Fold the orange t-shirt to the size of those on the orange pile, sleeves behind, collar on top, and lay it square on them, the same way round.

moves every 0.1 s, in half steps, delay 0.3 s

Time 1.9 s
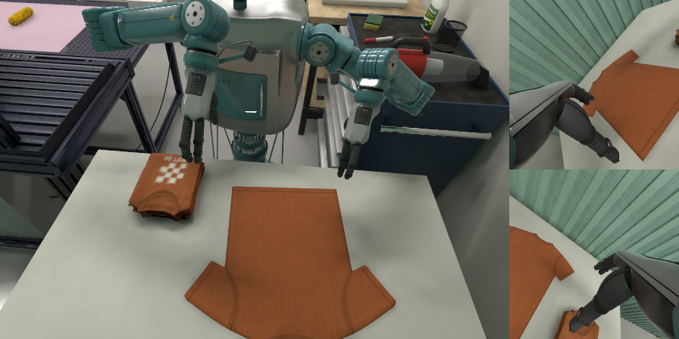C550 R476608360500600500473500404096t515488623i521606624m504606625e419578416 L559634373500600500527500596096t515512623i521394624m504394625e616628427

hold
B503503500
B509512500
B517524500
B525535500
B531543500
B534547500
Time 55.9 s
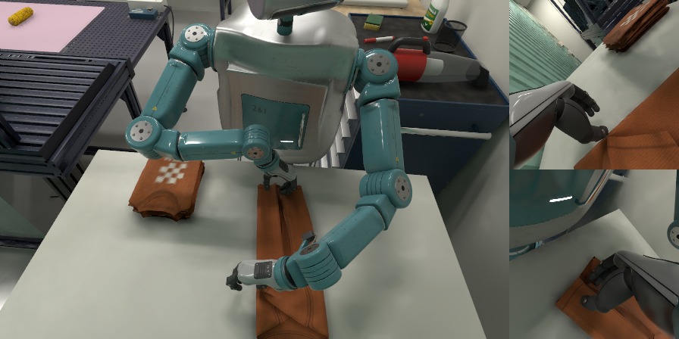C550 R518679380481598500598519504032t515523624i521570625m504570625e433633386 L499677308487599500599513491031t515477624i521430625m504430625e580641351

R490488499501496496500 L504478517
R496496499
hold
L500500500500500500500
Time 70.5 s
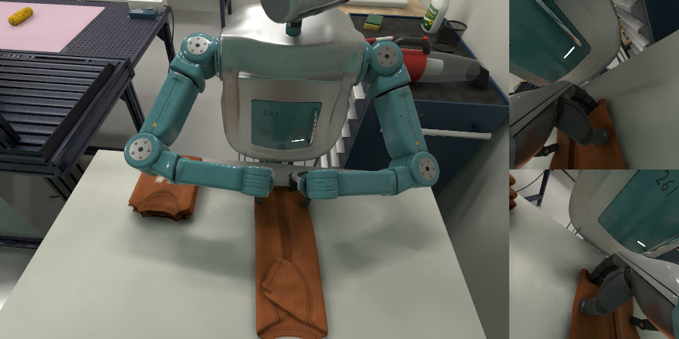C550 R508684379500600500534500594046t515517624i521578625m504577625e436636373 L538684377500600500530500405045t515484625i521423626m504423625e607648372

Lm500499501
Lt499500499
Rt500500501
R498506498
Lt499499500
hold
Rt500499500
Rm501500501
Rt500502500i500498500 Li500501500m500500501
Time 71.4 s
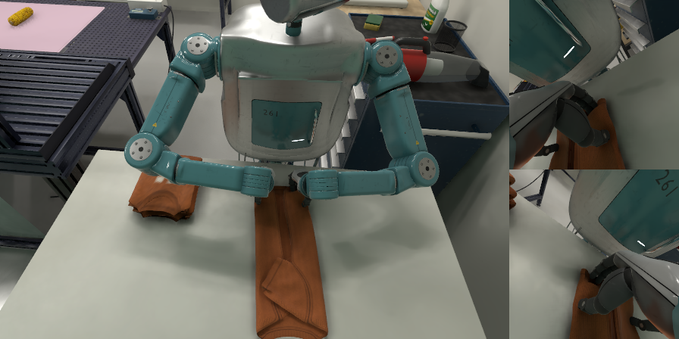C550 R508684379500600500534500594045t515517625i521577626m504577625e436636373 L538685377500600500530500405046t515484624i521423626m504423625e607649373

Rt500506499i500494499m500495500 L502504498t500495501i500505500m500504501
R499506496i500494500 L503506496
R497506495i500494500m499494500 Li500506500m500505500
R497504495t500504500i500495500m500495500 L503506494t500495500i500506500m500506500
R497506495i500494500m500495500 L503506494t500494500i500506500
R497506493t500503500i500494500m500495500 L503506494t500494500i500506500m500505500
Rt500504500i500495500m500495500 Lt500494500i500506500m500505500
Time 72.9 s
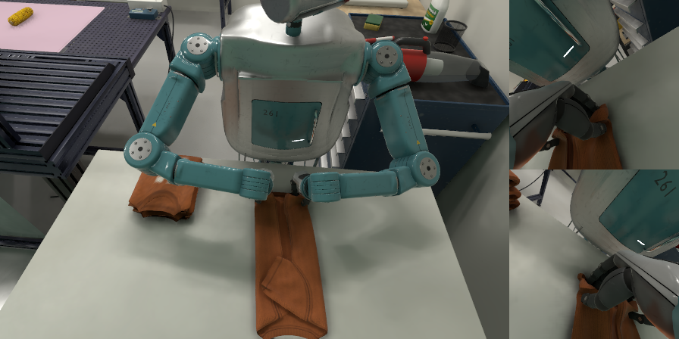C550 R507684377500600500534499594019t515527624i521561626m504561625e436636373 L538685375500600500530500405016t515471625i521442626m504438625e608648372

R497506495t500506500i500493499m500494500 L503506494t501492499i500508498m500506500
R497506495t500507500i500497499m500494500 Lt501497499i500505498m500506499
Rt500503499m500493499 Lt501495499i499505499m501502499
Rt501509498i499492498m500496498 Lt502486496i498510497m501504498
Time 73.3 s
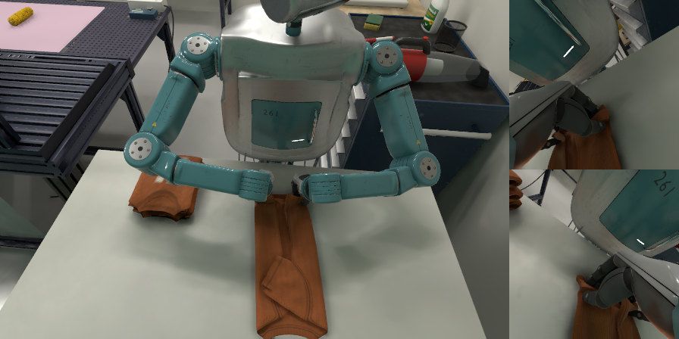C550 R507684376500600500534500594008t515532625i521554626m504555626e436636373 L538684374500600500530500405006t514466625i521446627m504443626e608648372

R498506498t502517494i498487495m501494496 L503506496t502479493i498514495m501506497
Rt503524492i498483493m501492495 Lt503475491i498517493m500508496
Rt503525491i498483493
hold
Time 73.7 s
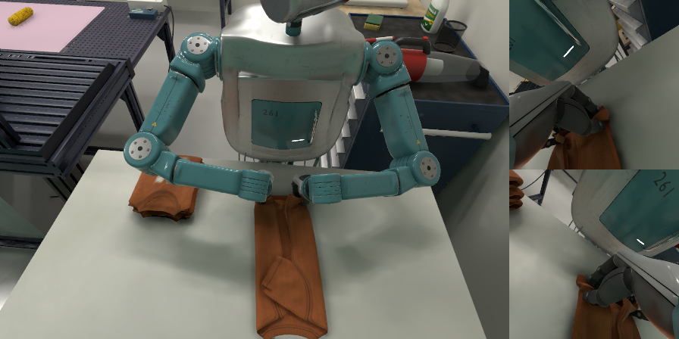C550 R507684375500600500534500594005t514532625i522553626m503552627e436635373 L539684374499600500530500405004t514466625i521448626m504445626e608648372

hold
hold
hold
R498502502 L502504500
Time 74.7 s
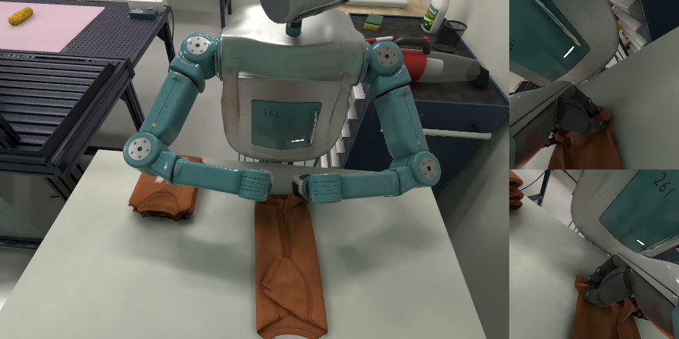C550 R507684376500600500534500594003t515533625i525550626m504553626e435635373 L539684375500600500530500405002t515465625i523450626m503446625e608648372

R502468516 L503468519500498498500
R502466514 L504466515
R504464511 L504464513e506476487
R505464509 L502462510e509464481
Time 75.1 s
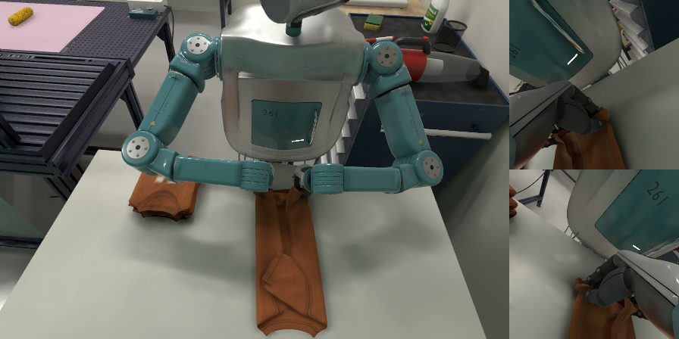C550 R507679379500600500535500594003t515533625i525549625m504553626e435634372 L540679378500600500530500405002t514465625i521449626m503446625e609647372

R503462509 L503462509e507468483
R501460508 L503460509
R501460508 L503460509
R503458507 L503458507
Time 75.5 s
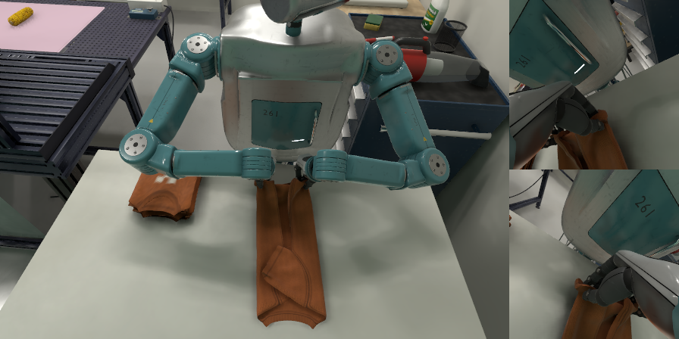C550 R508671382500600500535500594003t515533625i525549625m504553626e435631371 L540671381501600500531500405002t512465625i517448626m503447625e610642369

R503458507 L503456505
R503456505 L503456505
R501456504 L503456505
R501456504 L504458503
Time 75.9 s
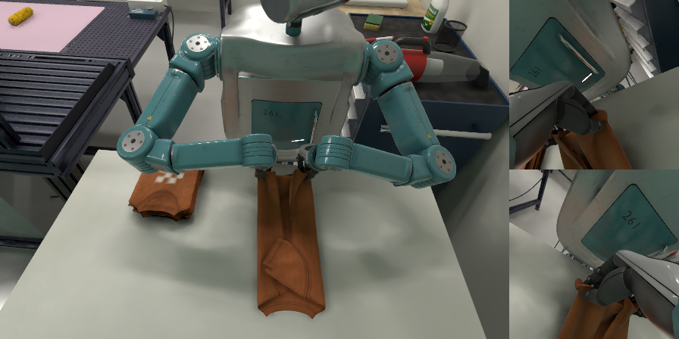C550 R509663383500600500535500594003t515533625i525549625m504553626e435627369 L541663383501600500531500405002t512465625i517448626m503447625e610638367

R502460502e505472491 L504460503
R502466500 L504466503
R502474500 L502474500
R500482500 L500482500
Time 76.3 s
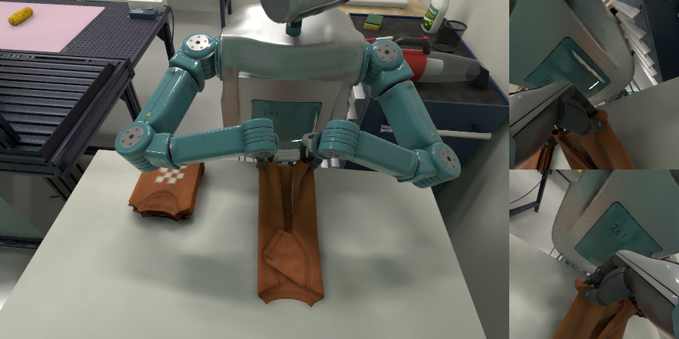C550 R509653384500600500534500594003t515533625i525549625m504553626e437623367 L542654383501600500531500405002t512465625i517448626m503447625e609633364

R500488500 L500488500
R500494500 L502494500
hold
L500500500
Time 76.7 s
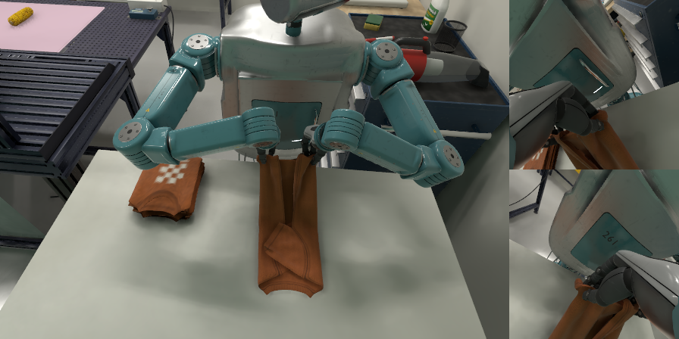C550 R509647384500600500534500594003t515533625i525549625m504553626e437619366 L542648384501600500531500405002t512465625i517448626m503447625e609630363

hold
hold
R501500496 L501500496e504490499
R499500492 L501500490e509484497
R500500486500502502500 L500500486e509482497
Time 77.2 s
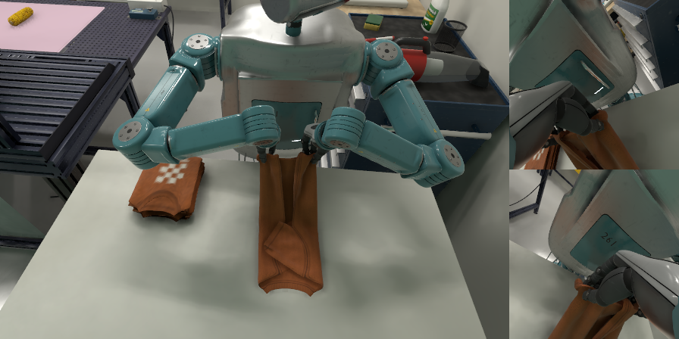C550 R509647384500600500534500594003t515533625i525549625m504553626e438619366 L542647384501600500531500405002t512465625i517448626m503447625e608630362

R501500480 L501500482e509484497
R500500474 L502500474e507486497
R501502468 L501500468500498500500
R500502462500502500500 L502502460
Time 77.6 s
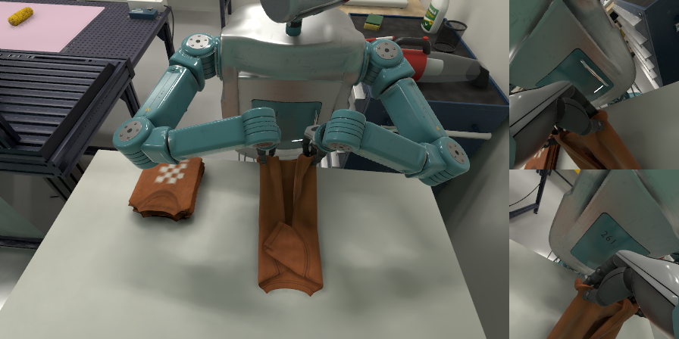C550 R509647382499600500535500594003t515533625i525549625m504553626e438618366 L542647382501600500531500405002t512465625i517448626m503447625e610627362

R501502456 L501504456e505486497
R501504450498502500500 L501504452498498502500e507474495
R500506447498502500500 L502504448e503478496
R500506447500504500500 L500504447500498500500e495490495
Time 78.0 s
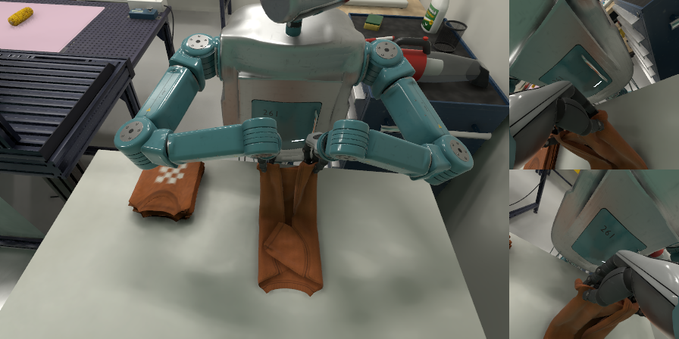C550 R509647375499600501536500593003t515533625i525549625m504553626e439618365 L542647374501600501532500405002t512465625i517448626m503447625e610625361

R499508449 L499506449500496500500e491494495
R500510447498504500500 L500510447e495486495
R500512447498504500500 L500512445498496500500e495478493
R498518447498504500500 L498516447498496500500e491484493
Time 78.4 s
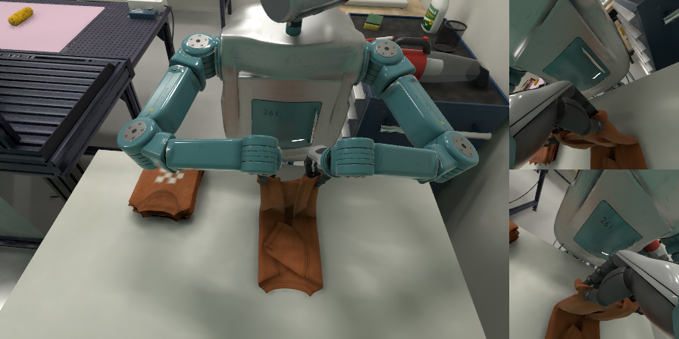C550 R510648364499600501538500593003t515533625i525549625m504553626e441617365 L542648364500600501533501406002t512465625i517448626m503447625e610621360

R498522447500504500500 L498522447500496500500e487496494
R498524447500504502500 L500526447500496500500
R499528449498504502500 L500528447498494500500
R499532451498504500500 L499530451
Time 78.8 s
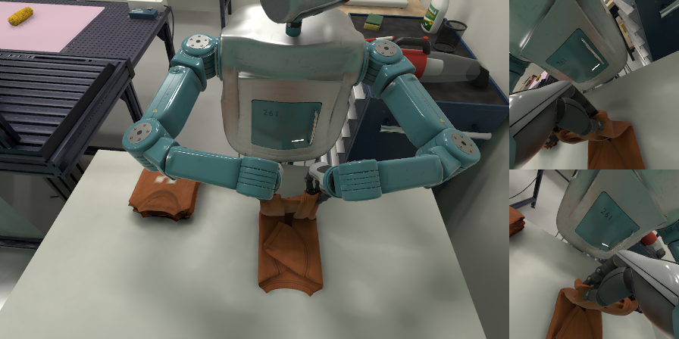C550 R509651353500600500540500592003t515533625i525549625m504553626e444617363 L542651352500600500536500407002t512465625i517448626m503447625e608618359

R499532453498504500500 L499532453498496500500
R499532455500504500500 L499532455
R500532460e525490496 L500534460
R498536461e525486494 L500536462498498500500
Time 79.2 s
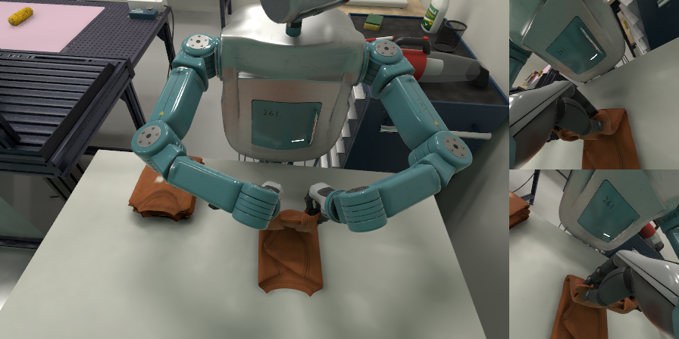C550 R509657342500600501543500590003t515533625i525549625m504553626e449618362 L542657342500600500538500408002t512465625i517448626m503447625e604619358

R497538463e527492496 L499538464
R499542465 L499540465
R498540469 L500540470
R500536476 L500536476
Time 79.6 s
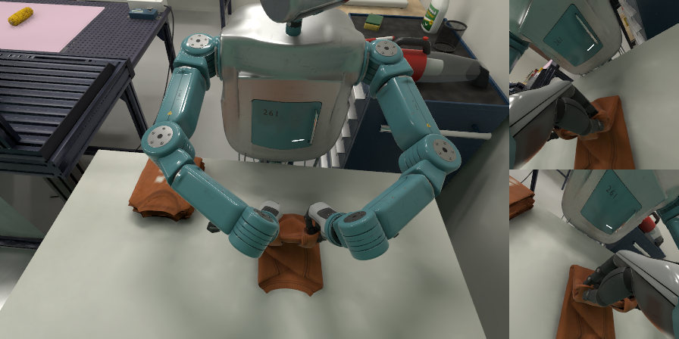C550 R509665334500600501544499590003t515533625i525549625m504553626e454617361 L542664333500600500540500408002t512465625i517448626m503447625e599621357

R499532480 L499532480500500500500
R500526484 L500526484
R500522488 L499522490
R499514492 L499516492
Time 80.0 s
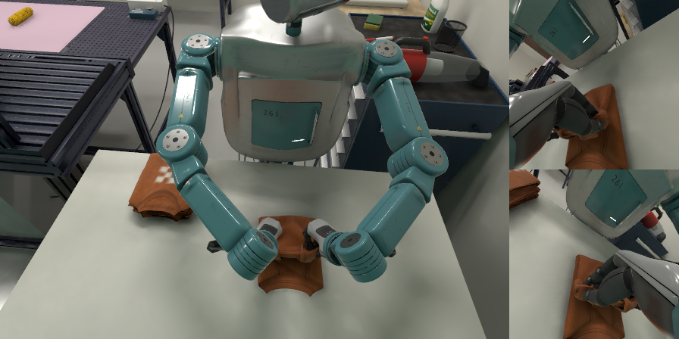C550 R509673328500600501544499590003t515533625i525549625m504553626e462619361 L541672327500600500540500408002t512465625i517448626m503446625e593622357

R499510494 L499510494
hold
hold
R500500500
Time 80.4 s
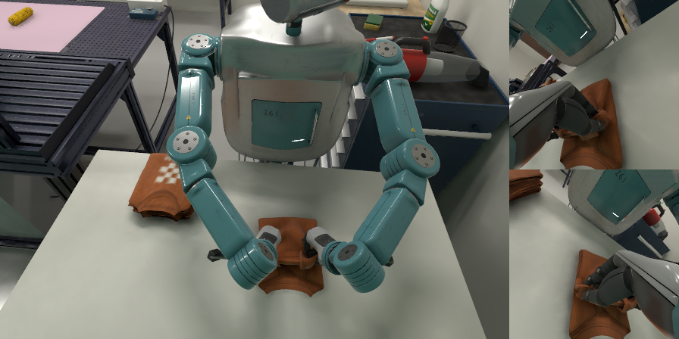C550 R509677326500600501544500590003t515533625i525549625m504553626e467620361 L541676325500600500540500408002t512465625i517448626m503447625e589624357

hold
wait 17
R500498502 L502498502
R501484508 L501484508
R502468516 L502470516
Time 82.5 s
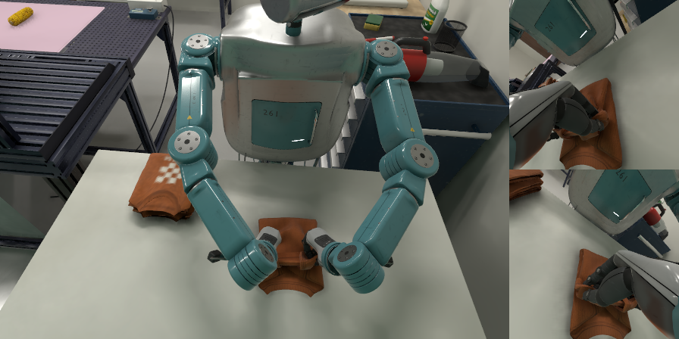C550 R509677325500600500544500590003t515533625i525549625m504553626e468620361 L541677325500600500540500408002t512465625i517448626m503447625e588624357

R501460522 L501462522
R500462524 L502462525
R500464524500502500500 L502464525e530486500
R500466526 L502466525
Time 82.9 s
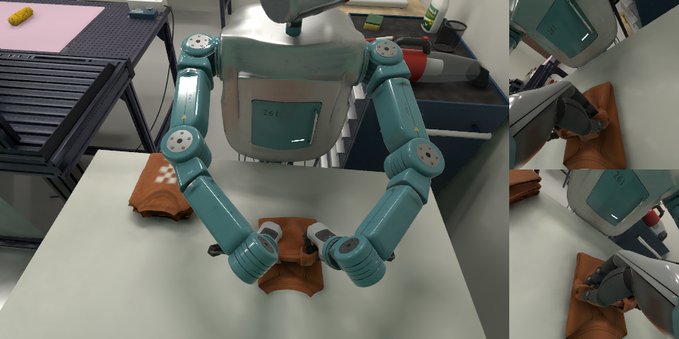C550 R509673328499600500544500590003t515533625i525549625m504553626e464620361 L541673327500600500540500408002t512465625i517448626m503447625e591623357

R500468526 L500468526
R500470528e471488502 L500470528
R500474528e473488502 L502474529
R502478529500500500500 L502478529
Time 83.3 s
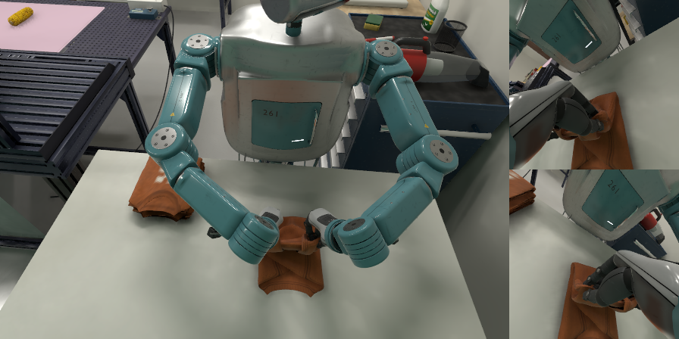C550 R509665333499600500545501589003t515533625i525549625m504553626e456618361 L542665332500600500540500408002t512465625i517448626m503447625e597621357

R501478533500498498500 L501478533
R501480536 L503480537
R500482542 L502480541500502500500
R501482545 L501482545
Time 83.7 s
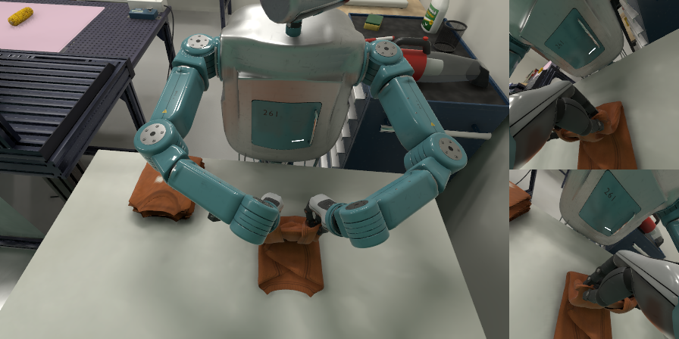C550 R509660339499600499545501589003t515533625i525549625m504553626e451616362 L542660338500600500540500408002t512465625i517448626m503447625e602620357

R501480547 L501482547
R501482547502498500500 L501482549
R501484547e481494505 L501484547502502500500
R501484547500498500500 L501486547
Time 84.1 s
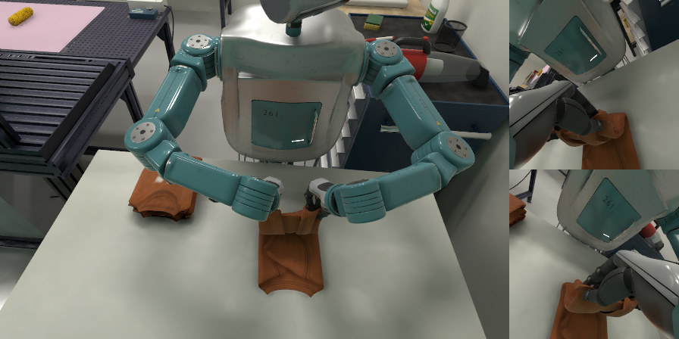C550 R510656348500600499544501590003t515533625i525549625m504553626e445616363 L542656347500600499539499408002t512465625i517448626m503447625e606620359

R499486544 L502486543e516494504
R500488540 L500488540
R501490535502498500500 L501490535500502500500
R500492528 L502492529
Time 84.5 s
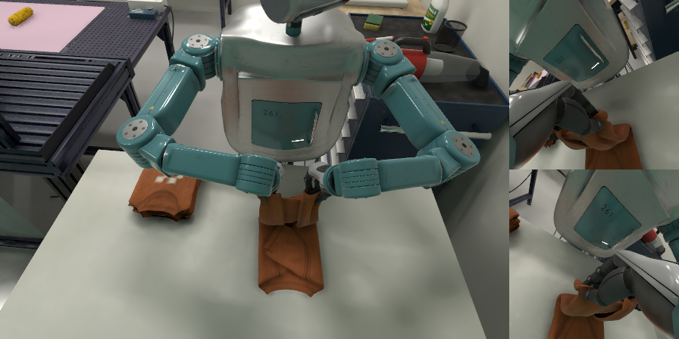C550 R510653357500600499543501590003t515533625i525549625m504553626e441615364 L542653356500600499538499408002t512465625i517448626m503447625e610621360

R499494520 L501494520
R500496512 L500496512
R500500502 L500500502504500501500
R501504494504500499500 L499502494
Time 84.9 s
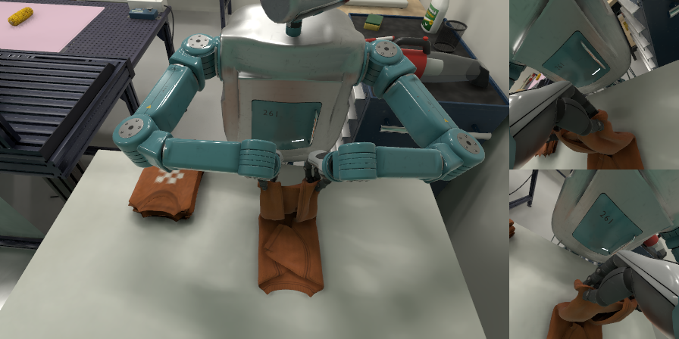C550 R510650365500600499542501591003t515533625i525549625m504553626e439615365 L543650364500600499538499407002t512465625i517448626m503447625e613620361

R500506486506500499500 L500506486504500499500
R499508480 L501510480504500499500
R498512473504502501500 L500512474506498499500
R499516467504502501500 L500514470
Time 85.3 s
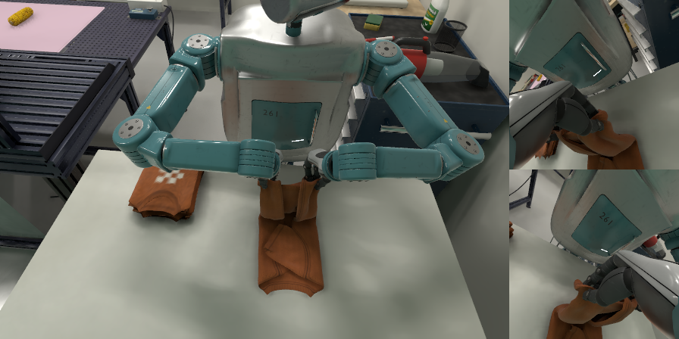C550 R510651365500600501542499591003t515533625i525549625m504553626e439616365 L542650364500600501538501407002t512465625i517448626m503447625e613620361

R499518465504502501500 L499516465504498501500
R499518464504500501500 L499518464504498501500
R499518464504502501500 L500520462
R499520464504502501500e519498495 L500522462502498500500
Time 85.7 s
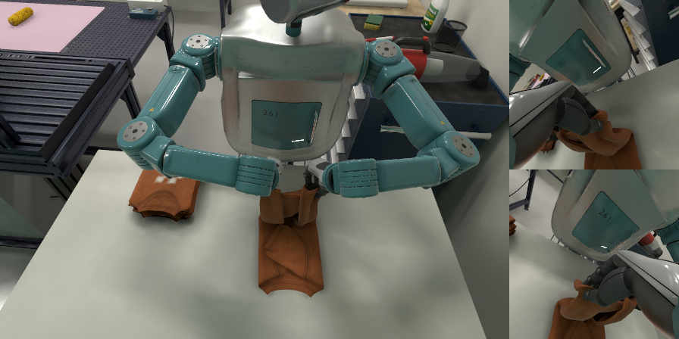C550 R510653359500600505543496590003t515533625i525549625m504553626e441617364 L543653358500600505538504408002t512465625i517448626m503447625e611621360

R499522464 L501522464504498499500
R499522464502500500500 L501522466504498499500
R499522467504502501500 L501522468
R498522469504502501500 L500522470502500500500
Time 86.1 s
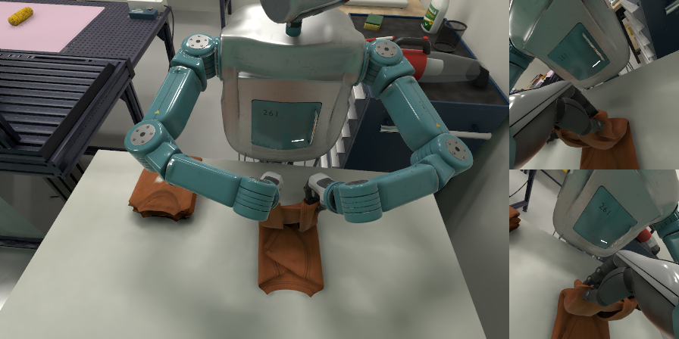C550 R510657351500600508544493589003t515533625i525549625m504553626e445618363 L542657351500600508540507408002t512465625i517448626m503447625e607623360

R498522471 L500522472504500501500
R498524473502500500500 L500522474
R500526476504500501500 L500524474502500498500
R500528476 L500528476502500498500
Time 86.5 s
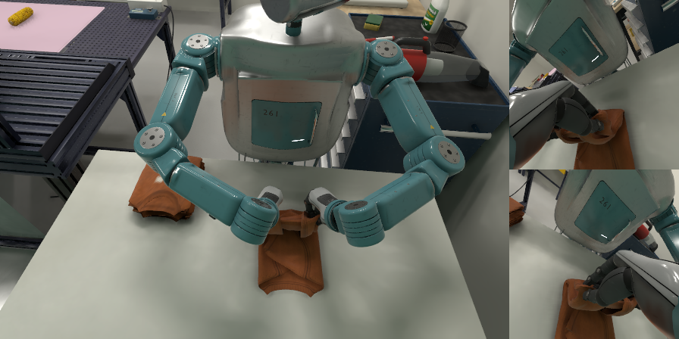C550 R509662345500599511545490589003t514533625i525549625m504553626e450619362 L542662344500599511540510409002t512465625i517448626m503446625e603624359

R500528476502500500500 L500530476504500501500
R500530476502500498500 L500530476504500501500
R500532476504500499500 L500532476e472498496
R500534476 L501534478502500498500e473492494
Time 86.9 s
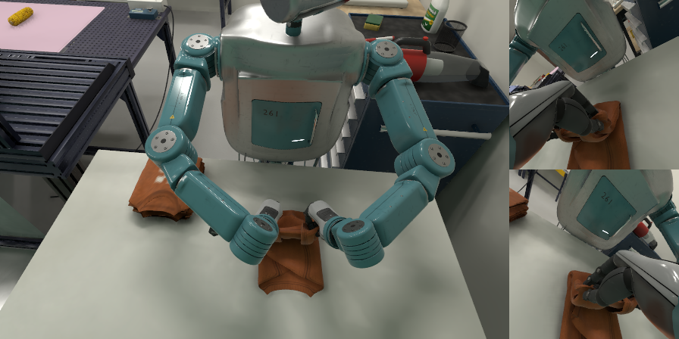C550 R509667340500599513545488589003t514533625i525549625m504553626e455621362 L542667339500599513540512409002t512465625i517448626m503446625e598625358

R500534476502500500500 L501534478e469490493
R499532480502500502500 L499532478502500500500
R500520486 L500520484
R499508494500500500500
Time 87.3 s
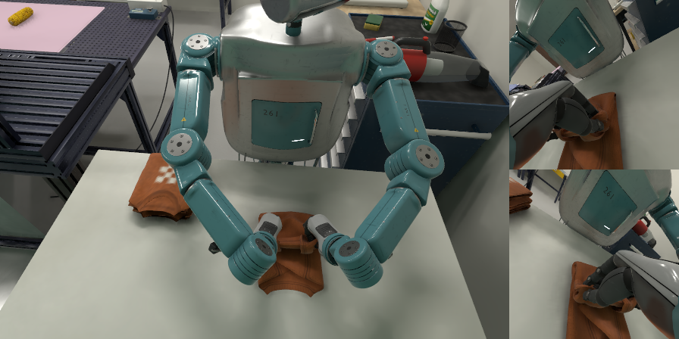C550 R509673335501599516545485588003t514533625i525549625m503553626e463622362 L542673335500599516540514409002t512465625i517448626m503446625e592625357

hold
hold
R500500500 L500500500
hold
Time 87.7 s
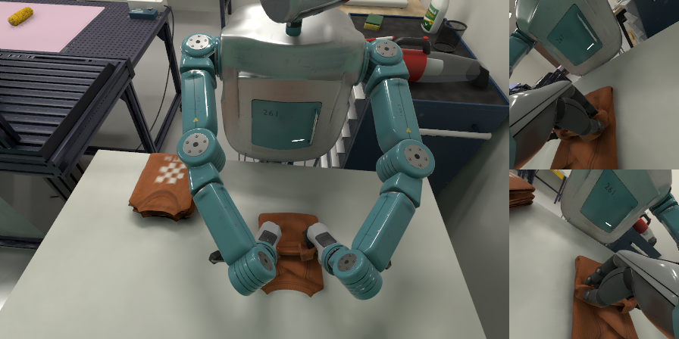C550 R509678332501599517545484588003t514533625i525549625m503553626e472622362 L542678332500599517540516410002t512465625i517448626m503446625e586624357

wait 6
R500500500498500502500t503524492i494487494
R500498500496500501500t502514495i496495498m501499498 L500498500496500499500t504487495i503508497m501499499
R500496500492500501500t502497499i500513501m500512500e468494497 L500496500492500499500t504505499i504491500m501487500
R500496500488500500500t503486499i502521500m501517499e458492496 L500494500488498500500t503516500i503479500m501485500
